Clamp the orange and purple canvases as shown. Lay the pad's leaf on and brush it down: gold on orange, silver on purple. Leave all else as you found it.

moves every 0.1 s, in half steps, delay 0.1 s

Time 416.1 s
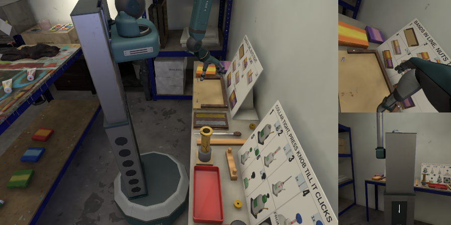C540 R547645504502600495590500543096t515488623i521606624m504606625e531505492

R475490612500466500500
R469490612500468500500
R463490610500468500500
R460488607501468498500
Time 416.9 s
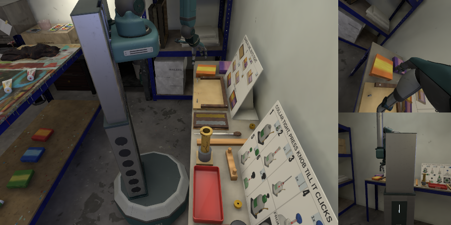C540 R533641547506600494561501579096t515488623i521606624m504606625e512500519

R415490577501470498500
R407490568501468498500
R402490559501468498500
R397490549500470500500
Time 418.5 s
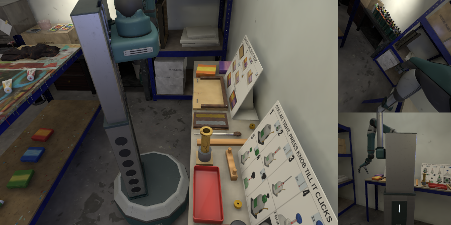C540 R468635581512599501494500600096t515488623i521606624m504606625e466495538

hold
Rt500499499i500502499
Rt500492497i500509496m500505498
Rt499485492i500517490m500513492
Rt500480487i500521485m500518487
Rt500483487i500514488m500518486
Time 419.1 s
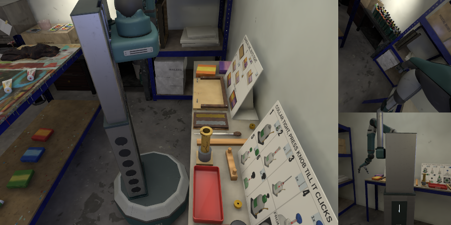C540 R468635581512599501494500600096t515481620i521612622m504612623e466495538

Ri500510490
Rt500495494i500506494m500506495
Rt500498497
Rm500501499
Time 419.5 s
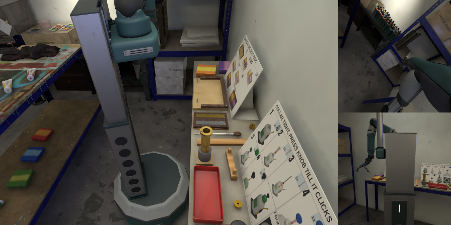C540 R468635581512599501494500600096t515464607i521629608m504629609e466495538

B504500495
B516500483
B531499467
R510502501 B545498452
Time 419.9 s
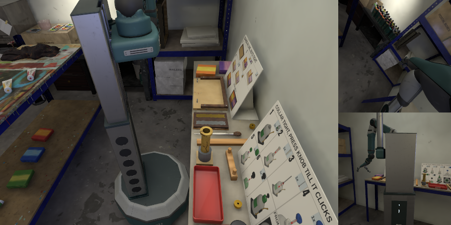C540 R471635581513599501495500600096t515463606i521630607m504630608e470495538

B554497441
B560497436
R498498499500500500500 B560497436
B556497441
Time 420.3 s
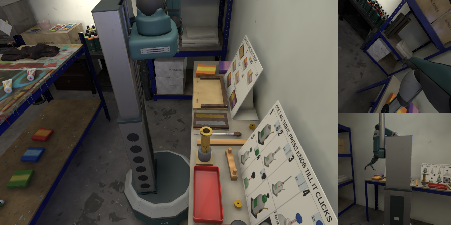C540 R512635578512599499511500599096t515463606i521630607m504630608e502495536

B546498450
B534499464
B519499480
R493500499
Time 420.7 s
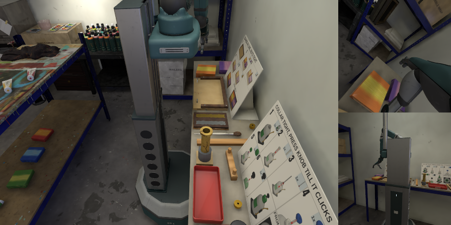C540 R548635570511599497526500597096t515463606i521630607m504630608e531495530

R494500501
hold
hold
hold
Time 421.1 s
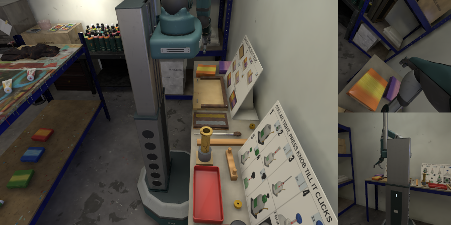C540 R549635569512599497527500596096t515463606i521630607m504630608e533495529

hold
hold
R500518503t500501500i500499500
R503538505500498500500t500504503i500497502m500498501
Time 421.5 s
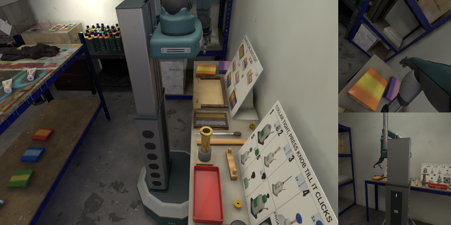C540 R549635569512599497527500596096t515463606i521630607m504630608e533495529

R504564511500496497500t500501501i500500501m501500500
R503580515500496497500t500504503i500498502m500498501
R503590515500496497500t500508506i500494504m500496502
R504586514500496497500t500499499i500499501m500501500
